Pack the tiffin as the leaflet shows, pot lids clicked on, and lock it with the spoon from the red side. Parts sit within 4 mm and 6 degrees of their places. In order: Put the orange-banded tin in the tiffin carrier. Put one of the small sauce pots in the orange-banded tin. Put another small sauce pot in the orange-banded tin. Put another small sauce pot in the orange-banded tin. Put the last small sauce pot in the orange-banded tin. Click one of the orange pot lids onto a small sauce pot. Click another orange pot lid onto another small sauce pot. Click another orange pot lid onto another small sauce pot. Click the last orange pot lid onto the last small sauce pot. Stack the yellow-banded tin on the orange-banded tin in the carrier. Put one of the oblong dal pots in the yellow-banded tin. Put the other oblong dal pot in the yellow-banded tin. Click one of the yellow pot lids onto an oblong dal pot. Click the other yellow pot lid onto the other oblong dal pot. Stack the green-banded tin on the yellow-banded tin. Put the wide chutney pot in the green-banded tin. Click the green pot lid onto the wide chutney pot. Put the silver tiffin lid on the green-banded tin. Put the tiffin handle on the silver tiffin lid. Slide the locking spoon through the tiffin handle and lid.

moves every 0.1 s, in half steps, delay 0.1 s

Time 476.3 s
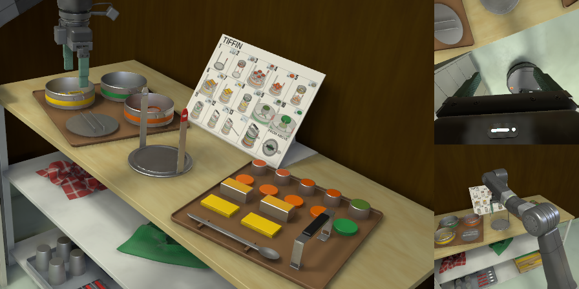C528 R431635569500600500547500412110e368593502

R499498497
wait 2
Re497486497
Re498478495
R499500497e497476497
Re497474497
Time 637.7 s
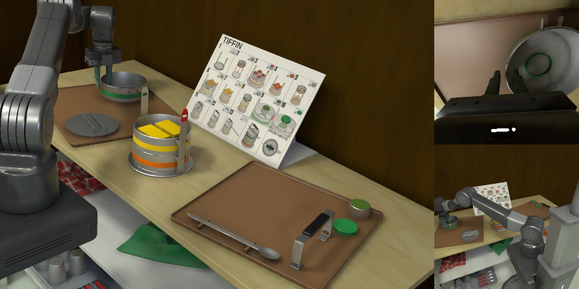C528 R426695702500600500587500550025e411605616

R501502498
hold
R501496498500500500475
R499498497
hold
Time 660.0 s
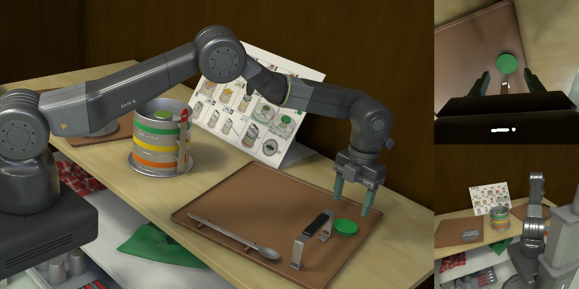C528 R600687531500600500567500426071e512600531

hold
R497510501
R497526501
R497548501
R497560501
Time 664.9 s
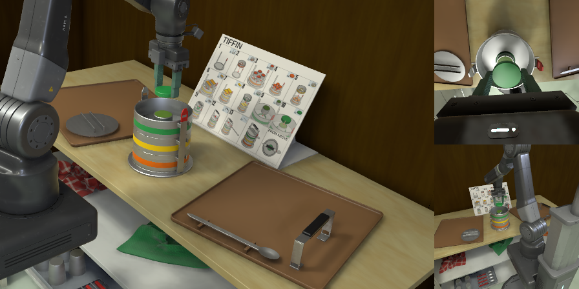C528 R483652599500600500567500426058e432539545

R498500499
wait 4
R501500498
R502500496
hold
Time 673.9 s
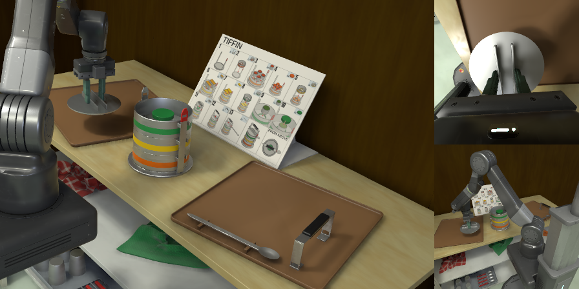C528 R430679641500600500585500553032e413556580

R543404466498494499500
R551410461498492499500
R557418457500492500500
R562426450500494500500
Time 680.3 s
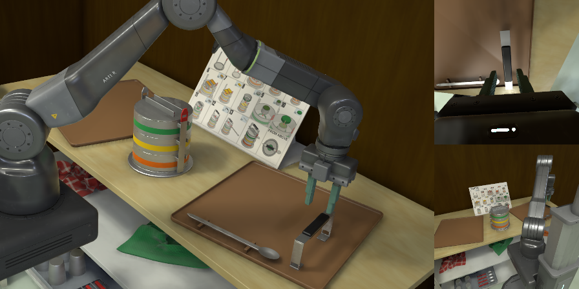C528 R575673506500600500582500442040e495570518

R498498499
hold
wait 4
R495498502
hold
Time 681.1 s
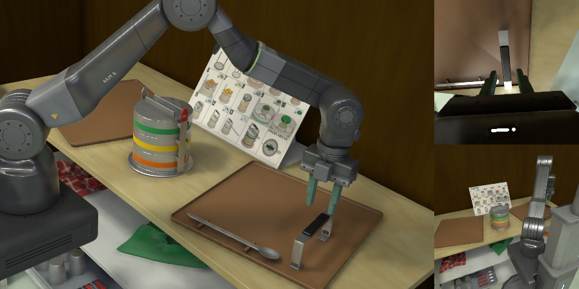C528 R575673506500600500582500442040e495570518

hold
hold
R500510500
R499524502
R497546501
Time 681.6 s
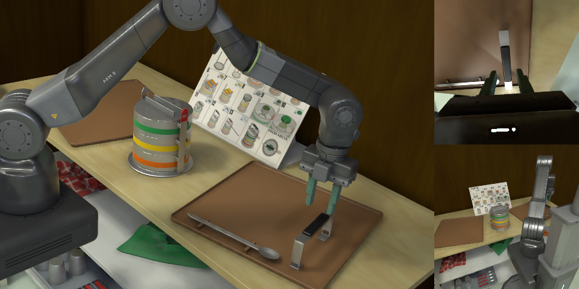C528 R575675506500600500582500442040e496571518

R497558501
R498554499
R498536499
R496518500
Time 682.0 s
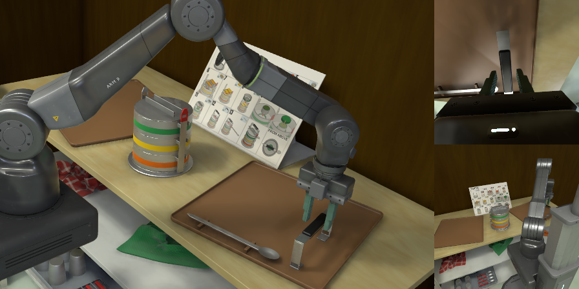C528 R575687506500600500582500442040e500576518

hold
hold
R500496500500500500469
R500498500
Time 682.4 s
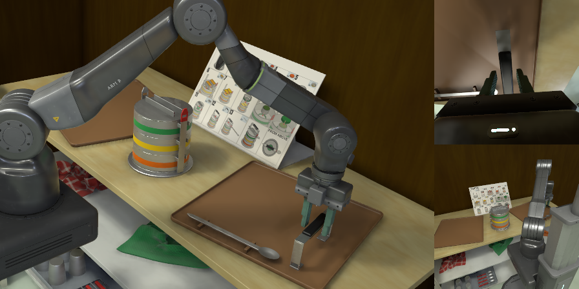C528 R575688506500600500582500442040e500576518

hold
hold
hold
hold
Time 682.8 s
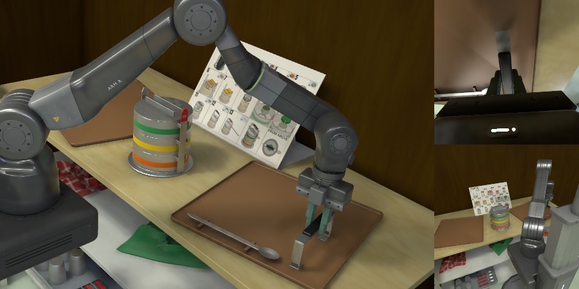C528 R575688506500600500582500442021e500576518

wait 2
R496486500
R494472504
R481462520501492498500
R461460540501484498500
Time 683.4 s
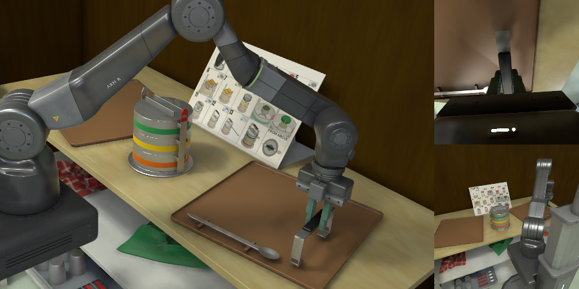C528 R573684508500600500583500444021e497573519

R447456558500478500500
R440454566499474502500
R436454570500472500500
R434454570500470500500
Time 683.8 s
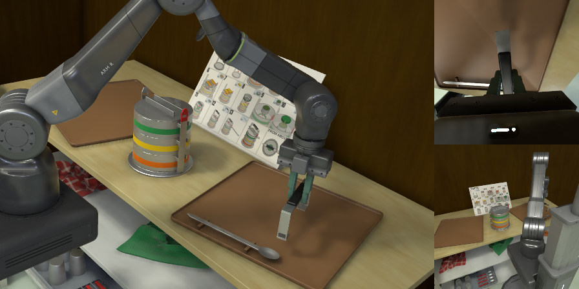C528 R561674522500600500592500461021e486561526

R434454570500470500500
R434456570500472500500
R434456570501472503500
R432456569501470503500
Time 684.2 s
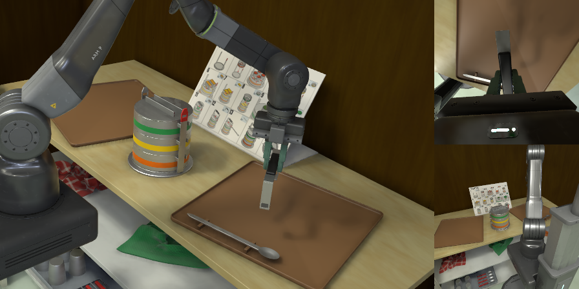C528 R549666536501600500598499479021e475554530

R432456569500470500500
R432456569500472500500
R432456569500472500500
R433458567502472501500
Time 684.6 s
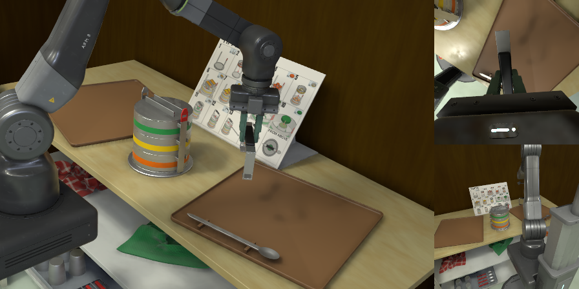C528 R533656553500600499600500504021e458545535

R431458566502470501500
R431458566500470500500
R429456566500472500500
R429458566499472502500
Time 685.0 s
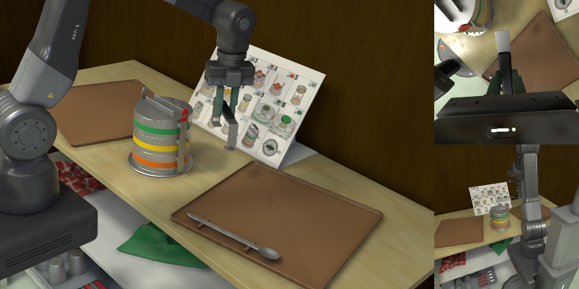C528 R518647568501600500596500527021e445540536

R428458563501472503500
R428460563502470501500
R424464561500470500500
R422468562500472500500
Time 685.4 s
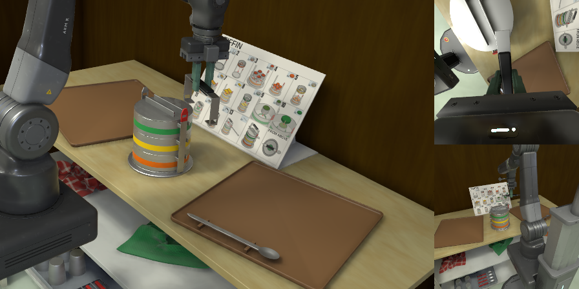C528 R502638583500600499588500548021e435537536

R421478560502472501500
R424490557502474501500
R439502548500478500500
R455506535500484500500
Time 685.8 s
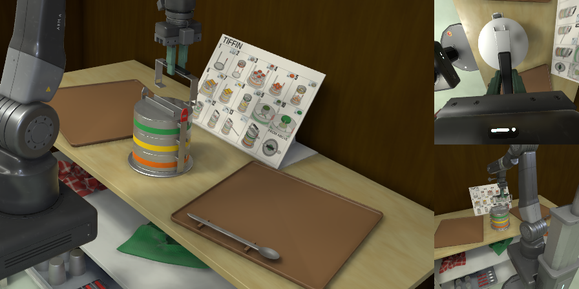C528 R486636596501600499577500564021e428536536

R474506521501490503500
R486502512
R496500505500498500500
hold
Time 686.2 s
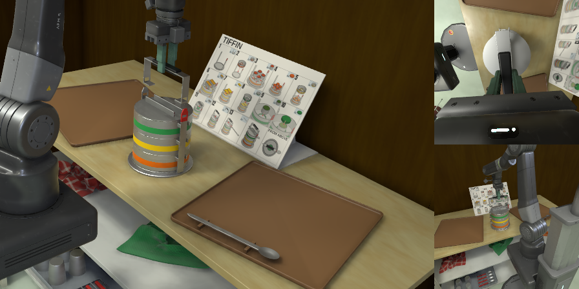C528 R483637599500600499574500568021e428536538

hold
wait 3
R502500496
hold
hold
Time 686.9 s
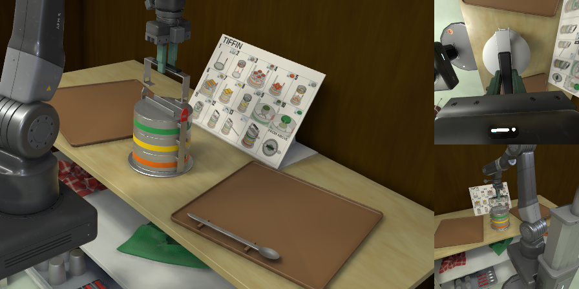C528 R483637599500600499574500568021e428536538

R499498497
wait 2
R498506499
R498516499
R499520497
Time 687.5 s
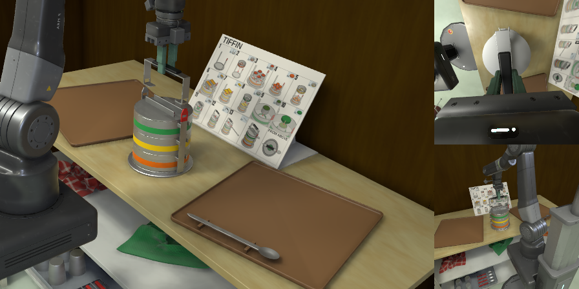C528 R483639599500600499574500568021e428537538

R499520497
R498522499
R498528499502500501500
R501532498
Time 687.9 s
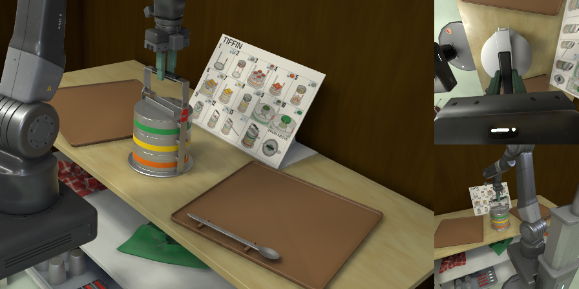C528 R483642599501600499574500568022e429537540

R502528496
R500524496
R500526496500500500514
hold
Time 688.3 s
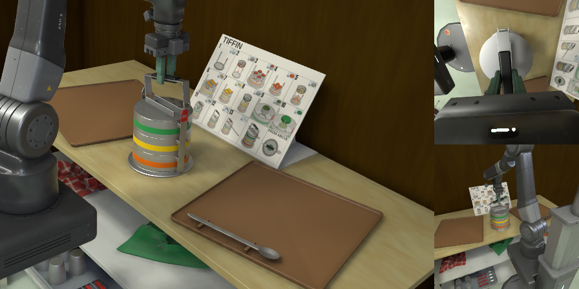C528 R483645599501600501574499568022e430537541

R500526496
hold
hold
hold
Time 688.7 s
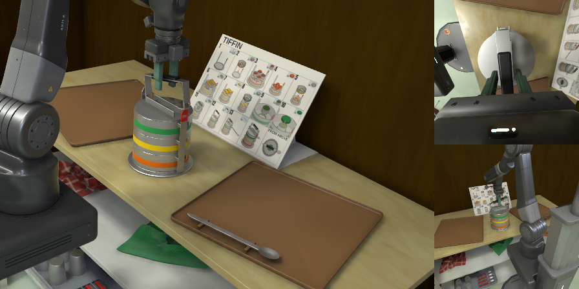C528 R483648599501600500574500568036e430538542

hold
hold
R500484500
R502466496
R511452483503500503500
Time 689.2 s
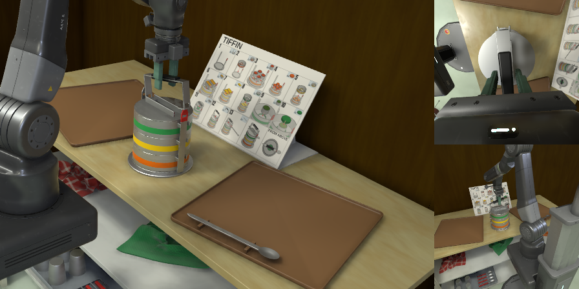C528 R483646599501600500574499568036e429537540

R526448465504498506500
R542468442508496508500
R553492427511496509490
R557512417511496511500
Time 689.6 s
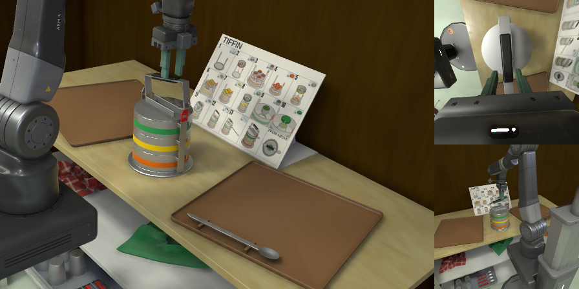C528 R490638589496600505572500569036e430536533

R556524419511496511500
R553534420511494511500
R551538420509494510500
R550540421509496510500
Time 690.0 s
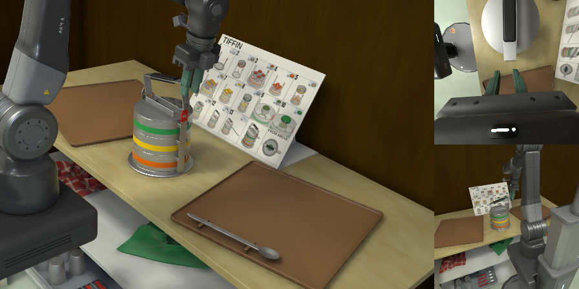C528 R500643574488598512570500571026e436537531

R548540423511496511500
R548542423511494511500
R548546423509494510500
R545548424509496510500
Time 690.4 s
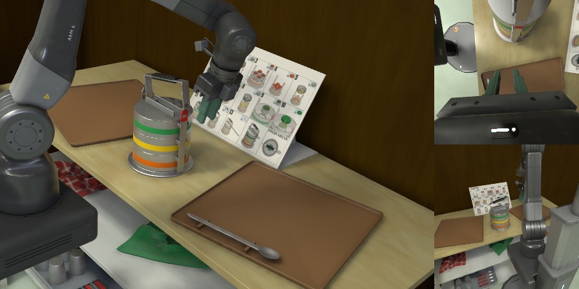C528 R513653554478595521567500574026e454542529

R543546423509496510500
R543546425508494512500
R543548425510494513500
R543550425511496511500
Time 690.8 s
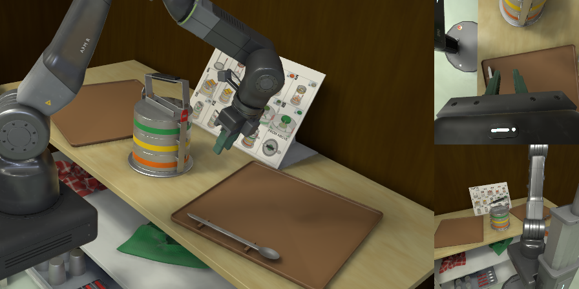C528 R522664537468591526564500577026e473551523

R543548425509496510500
R543548425508494512500
R541550424508494512500
R540550426508496512500
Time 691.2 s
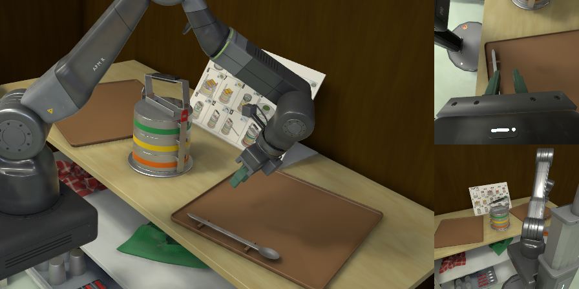C528 R532675520459585532561500579026e490565514

R536546430509496510500
R529536441507496509500
R521526455504498506500
R513514475503498503500
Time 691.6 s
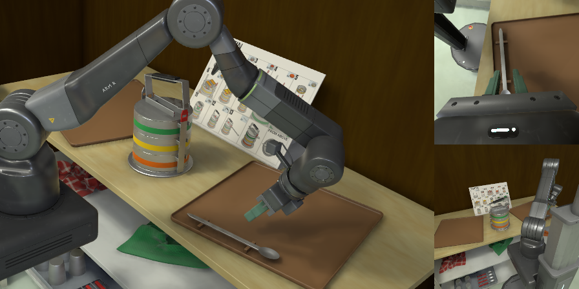C528 R540684506451580536559500581026e501578506

R505506487
hold
R498500499
hold
